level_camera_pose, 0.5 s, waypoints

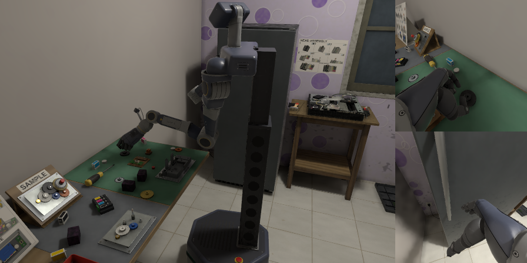R 179 598 2131, -32 85 43, 80 0 60, 96, tips 15 -12 123, 21 106 124, 4 106 125, -13 107 122, -28 104 102. L -385 685 1345, -36 87 34, 68 0 73, 13, tips 17 -27 107, 17 -67 108, 7 -43 74, -10 -40 66, -21 -39 60. Base. Camera 733, 0 40 92, 100 -1 0
R545649783468585543580500560096t500500500i500500500m500500500r500500500l500500500 L404671586464587534568500573013t500500500i500500500m500500500r500500500l500500500 B500500500

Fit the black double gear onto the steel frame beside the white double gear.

R545649783468584543580500560096 L404678586464587534568500573014r500500499
